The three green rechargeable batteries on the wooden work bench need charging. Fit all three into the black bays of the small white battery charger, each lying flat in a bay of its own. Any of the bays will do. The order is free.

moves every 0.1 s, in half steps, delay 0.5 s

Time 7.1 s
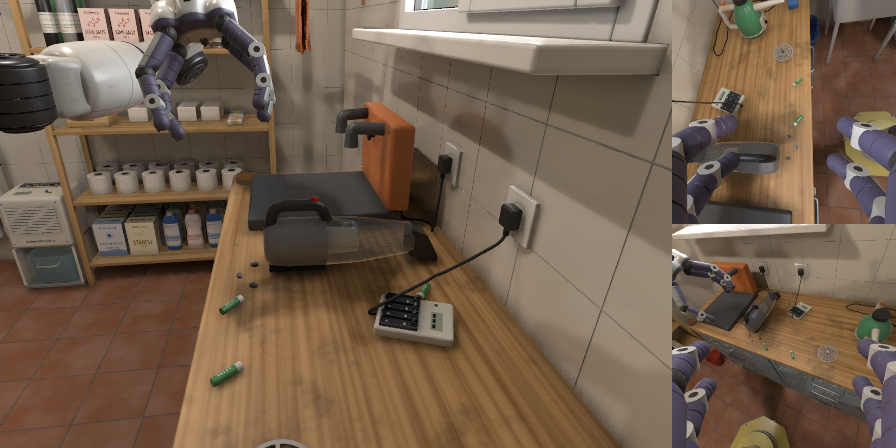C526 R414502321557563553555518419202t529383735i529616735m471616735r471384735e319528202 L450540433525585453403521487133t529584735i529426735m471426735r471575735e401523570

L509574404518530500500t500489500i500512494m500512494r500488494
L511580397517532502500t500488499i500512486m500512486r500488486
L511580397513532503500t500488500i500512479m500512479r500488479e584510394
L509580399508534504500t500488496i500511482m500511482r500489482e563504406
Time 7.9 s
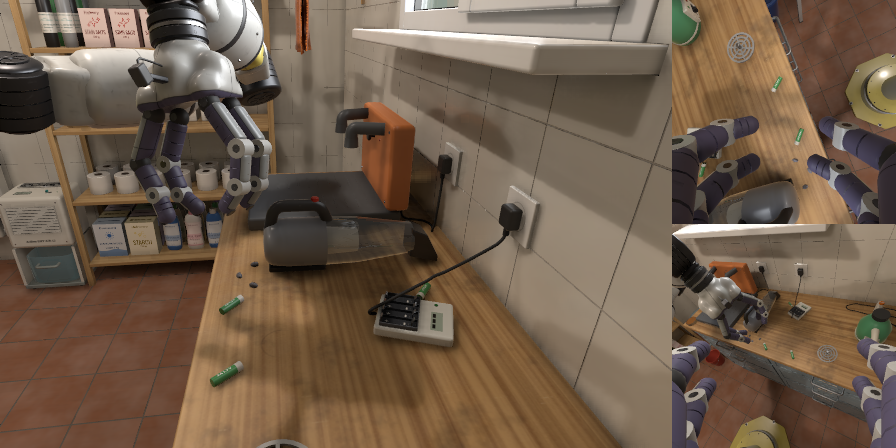C526 R414502320557563553555518419202t529383735i529616735m471616735r471384735e319528202 L453569398513595472407522530074t529557734i529457725m471457725r471543725e455535527

L510558434489524506500t500492493i500505500m500505500r500495500
L511556447489518506500t500494498
L510554458491514505500t500494499
L507544471490510503500t500494500
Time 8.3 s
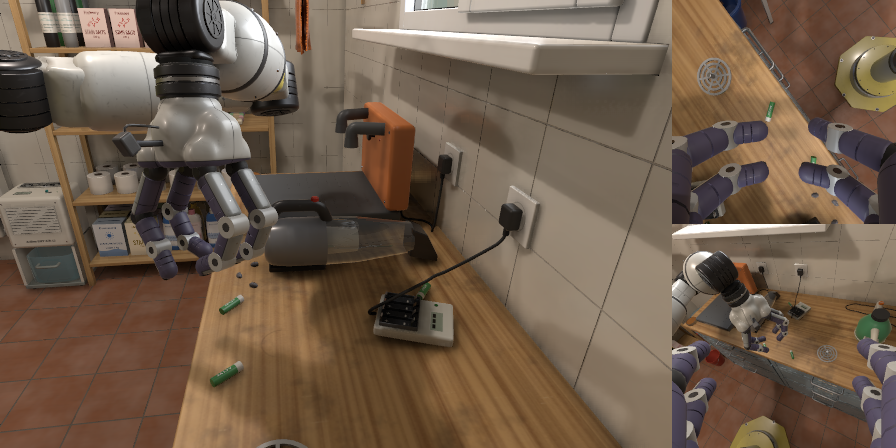C526 R414502320557563553555518419202t529383735i529616735m471616735r471384735e319528202 L455586377501597475416514553044t529541721i529471711m471471711r471529711e466541508

L505538481491506502500t500495500
L505526491494502499500t500499499i500502499m500502499r500498499
L503514497496500498500t500498499i500505498m500505498r500495498
Lt500498500i500499500m500499500r500501500
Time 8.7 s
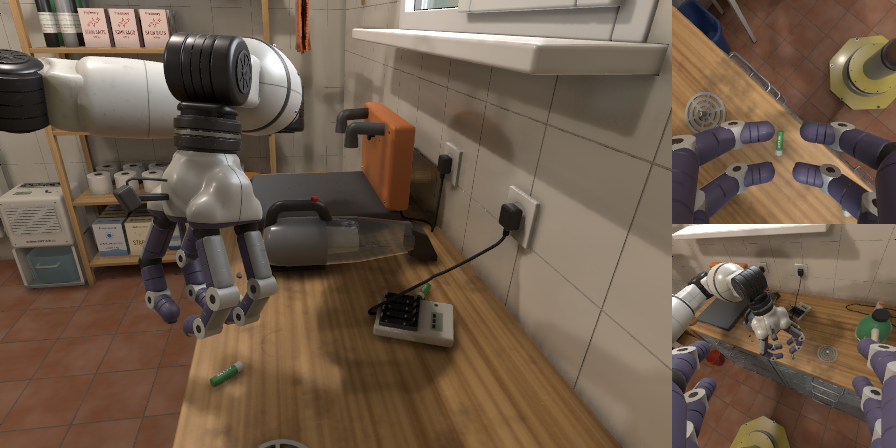C526 R414502320557563553555518419202t529383735i529616735m471616735r471384735e319528202 L456598364491596472426512566027t529530711i529477711m471477711r471523711e469548501

Li500498501m500498501r500502501
hold
hold
L500510500
